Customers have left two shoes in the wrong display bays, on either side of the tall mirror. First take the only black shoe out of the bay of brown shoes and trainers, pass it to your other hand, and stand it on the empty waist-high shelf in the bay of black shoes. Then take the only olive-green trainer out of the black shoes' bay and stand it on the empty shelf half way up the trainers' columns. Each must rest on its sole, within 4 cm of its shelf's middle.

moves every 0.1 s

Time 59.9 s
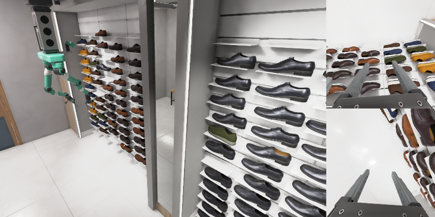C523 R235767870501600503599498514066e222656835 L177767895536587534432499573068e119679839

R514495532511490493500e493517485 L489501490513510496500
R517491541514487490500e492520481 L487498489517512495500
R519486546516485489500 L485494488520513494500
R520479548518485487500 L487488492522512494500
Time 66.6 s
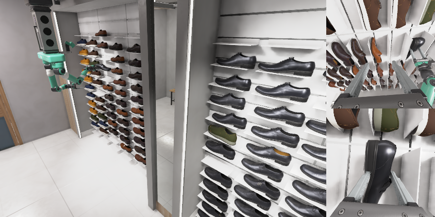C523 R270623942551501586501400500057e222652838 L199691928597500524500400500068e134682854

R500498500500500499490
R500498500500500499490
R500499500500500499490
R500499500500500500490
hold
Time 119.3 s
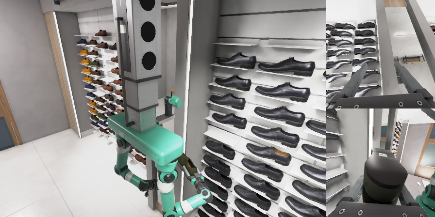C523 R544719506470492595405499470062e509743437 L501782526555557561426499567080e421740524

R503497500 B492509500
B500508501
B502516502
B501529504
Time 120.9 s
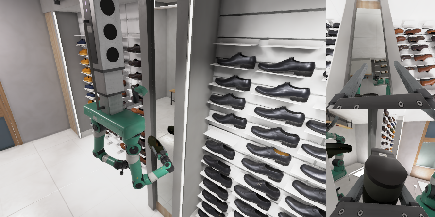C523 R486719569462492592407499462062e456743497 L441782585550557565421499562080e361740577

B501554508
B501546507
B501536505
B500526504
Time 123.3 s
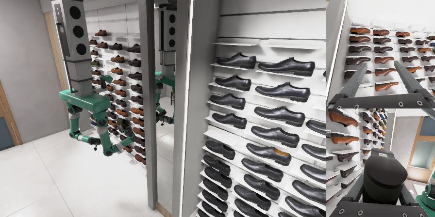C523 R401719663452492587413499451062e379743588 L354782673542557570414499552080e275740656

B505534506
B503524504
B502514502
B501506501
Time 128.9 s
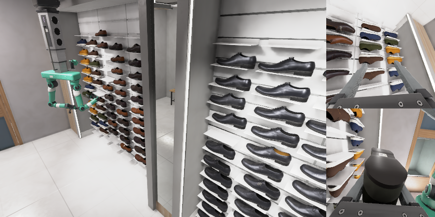C523 R219719910427492568431499427062e221743832 L172782906519557580403499523080e102740866

B532551509
B527547509
B523543507
B520537506
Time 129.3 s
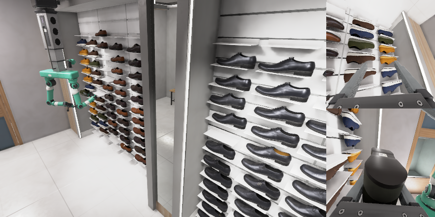C523 R203719928426492567433500426062e207743850 L156782923517557580402499521080e087740881

B517530505
B513523504
B509517503
B506510502
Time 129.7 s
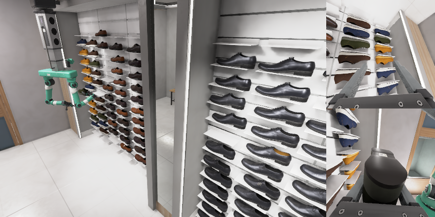C523 R194719937425492566434500425062e199743859 L147782931516557580402499520080e078740888

hold
hold
hold
hold
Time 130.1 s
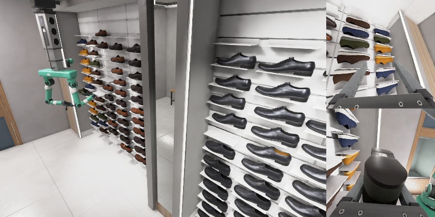C523 R193719938425492566434499425062e198743860 L146782932516557580402499520080e078740889

hold
hold
R503502508502503501500
R507506517502506501500
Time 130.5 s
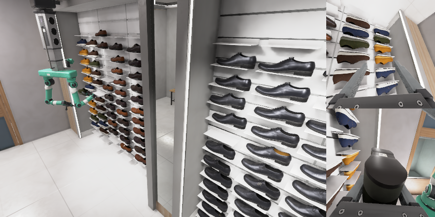C523 R194719939426492566433500425062e198743860 L146782932516557580402499520080e078740889

R512511531503511501500
R516515541504515500500
R519519549504518500500
R522521553504520499500
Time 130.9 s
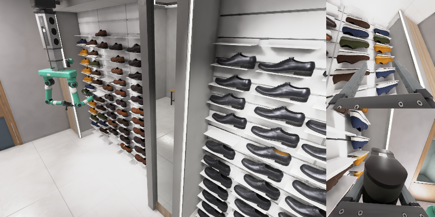C523 R198724950436491577423502436062e198743861 L146782932516557580402499520080e078740889

R524521555504520499500
R525520555504518499500
R526516552504515500500
R526512547503512500500
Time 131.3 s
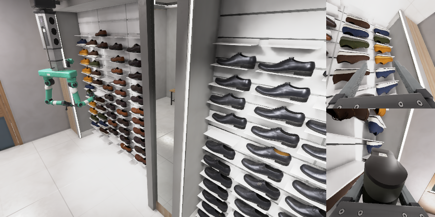C523 R205730966451489587413505452063e200743863 L146782932516557580402499520080e078740889

R526508543503508500500
R525505539502506500500
R526502538
R526499537
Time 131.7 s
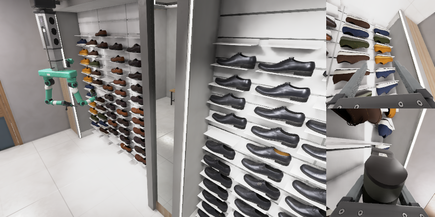C523 R213733978457489590410505457062e205742871 L146782932516557580402499520080e078740889

R527498536
R527497535
R525498531
R521499527
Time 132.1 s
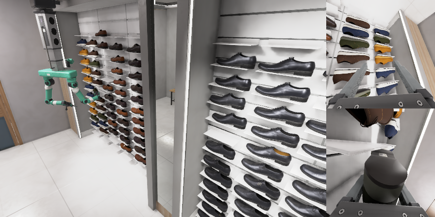C523 R221733988457489590410505457062e212738882 L146782932516557580402499520080e078740889

R516502520
R511504514
hold
R503501503
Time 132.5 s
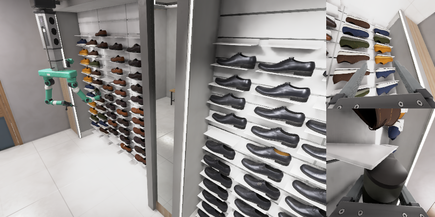C523 R224735992457489590410505458062e217734887 L146782932516557580402499520080e078740889

hold
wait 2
R500497501503500500500
hold
R500498501
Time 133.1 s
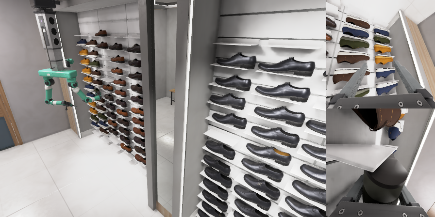C523 R224735992457489590410506458062e217734887 L146782932516557580402499520080e078740889

R500500501
R500502500
R500503500
R500503500
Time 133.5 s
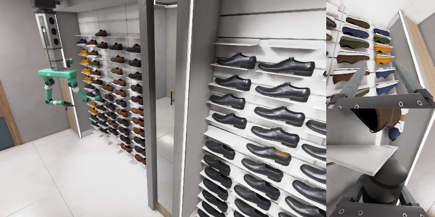C523 R224736992457489590410506458062e217734888 L146782932516557580402499520080e078740889

R500504501
R500505501
R500498501
R501498501
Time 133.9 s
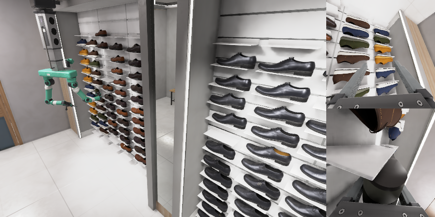C523 R224737992457487589410508457063e217734888 L146782932516557580402499520080e078740889

R501498501
hold
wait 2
R501499501500501500518
R501501500498501499500
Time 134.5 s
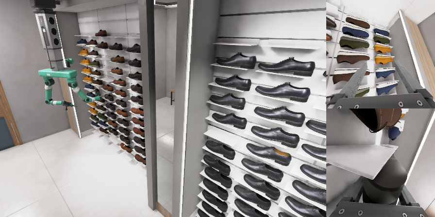C523 R224736992457487589410507457062e217734888 L146782932516557580402499520080e078740889

hold
hold
R500502500499500500500
R501501498498500500500
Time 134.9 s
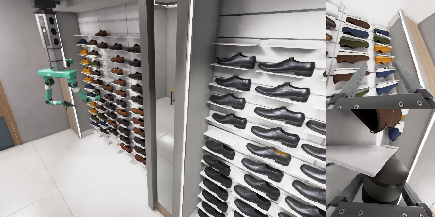C523 R225737992457489590410507458080e217734887 L146782932516557580402499520080e078740889

R503501496495501500500
R505501492492503499500
R507501489490504498500
R508502487488505498500
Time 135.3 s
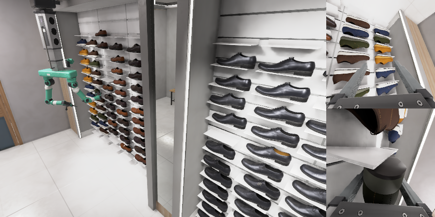C523 R225737990459495591409505459080e216735885 L146782932516557580402499520080e078740889

R509502486487505498500
R509502485487505498500
R509502485487504497500
R510502486488505497500
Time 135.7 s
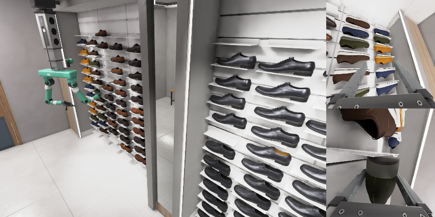C523 R228738986463508593407502463080e214737881 L146782932516557580402499520080e078740889

R512501489488505498500
R517500493491507498500
R521499498494508499500
R526498502496509499500
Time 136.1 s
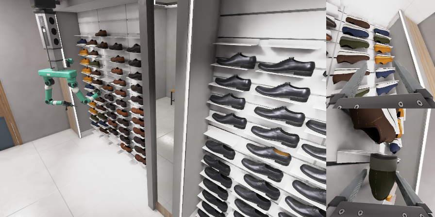C523 R232738983469519593405500468080e214738880 L146782932516557580402499520080e078740889

R530498504498510499500
R530496502499509499500
R525496495499508499500
R520495486
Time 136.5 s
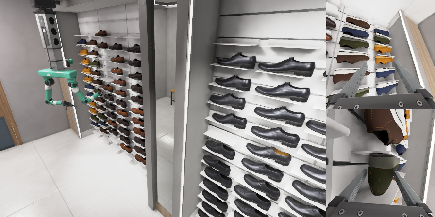C523 R239737983477521595403500477080e215737880 L146782932516557580402499520080e078740889

R514495476
R504495467499503500500
R490496462498503500500
R475496458497504500500
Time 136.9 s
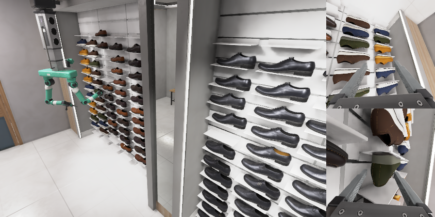C523 R242736975481522596402500480080e213739875 L146782932516557580402499520080e078740889

R463496454496506499500
R457496452495506499500
R455496453495506499500
R460497460496505499500
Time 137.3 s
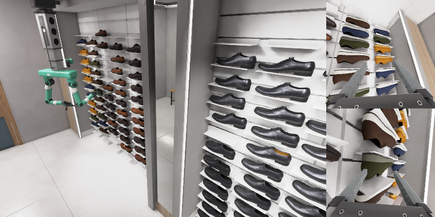C523 R231735962487527596401500487080e201743863 L146782932516557580402499520080e078740889

R468497469497504499500
R478498479
R487499488499501500500
hold
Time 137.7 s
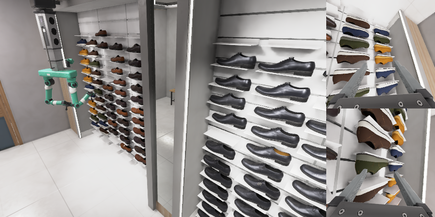C523 R223734954491529595400501491080e193743855 L146782932516557580402499520080e078740889

hold
hold
hold
hold
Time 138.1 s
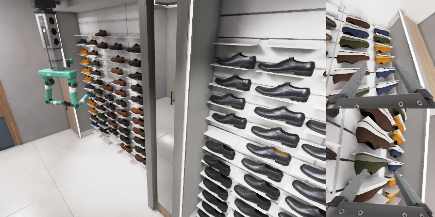C523 R222734953491529595400500490080e192743854 L146782932516557580402499520080e078740889

hold
hold
hold
hold
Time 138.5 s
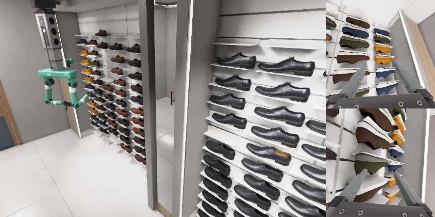C523 R222734953491529595400500490080e192743854 L146782932516557580402499520080e078740889

hold
hold
hold
hold
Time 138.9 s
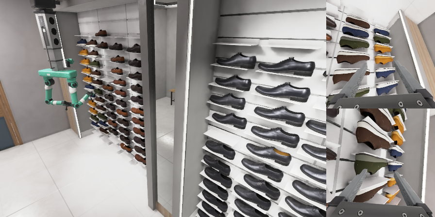C523 R222734953491529595400500490080e192743855 L146782932516557580402499520080e078740889

done
